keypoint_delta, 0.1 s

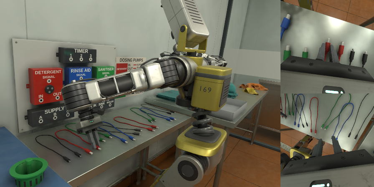R 187 181 1256, -30 93 -21, 16 26 95, 30. L -163 444 785, 40 87 -30, -60 0 -80, 14. Base. Camera 460, 2 24 97, 100 -8 0

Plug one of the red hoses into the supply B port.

L500490500508500511492500489 B500500500
